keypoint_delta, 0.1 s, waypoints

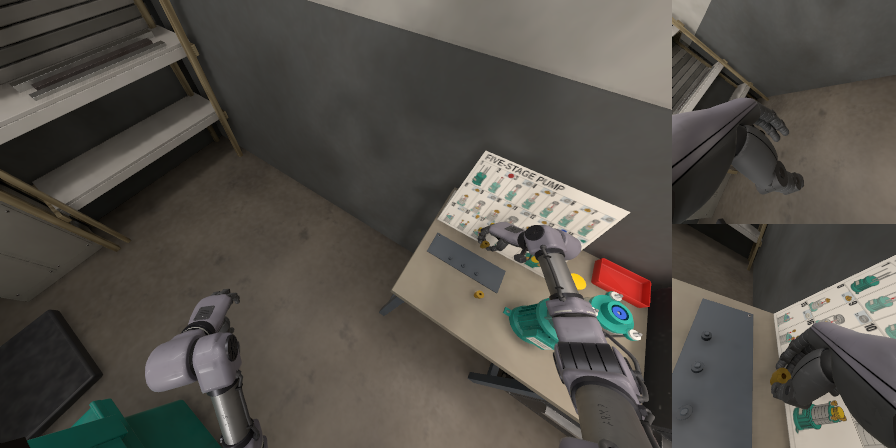R 554 759 340, 1 100 0, -40 0 92, 18, tips 15 30 124, 22 63 125, 5 63 125, -12 41 57, -27 38 53. L -286 659 82, -5 100 -2, 12 -1 -99, 59, tips 15 -10 125, 24 -84 126, 5 -84 125, -14 -85 122, -36 -84 109. Base. Camera 1574, 0 87 49, 100 0 0

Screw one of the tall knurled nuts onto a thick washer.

R483428525491500513503500487t501514496i499492497m500492497r500500501l500501498 L501500499498501499498499508t500500500i500500500m500500500r500500500l500500500 B500500500
